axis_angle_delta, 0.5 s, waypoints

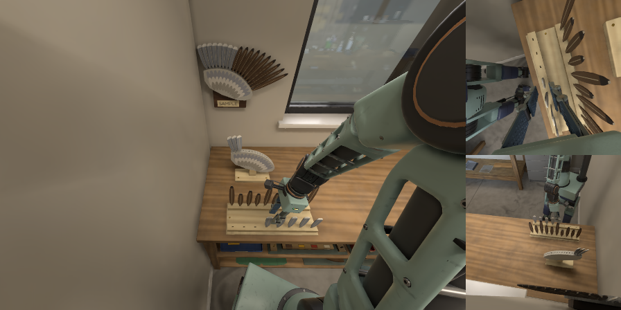R 301 126 141, -8 16 -98, 92 39 -1, 30. Base. Head 24 45. Camera -5 168 736, 65 29 -71, 41 -91 0

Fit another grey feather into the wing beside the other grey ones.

position: -0.1 0.0 -2.6; rotation: -0.11 -0.99 0.07 0.3
base: 0.0 0.0 0.0
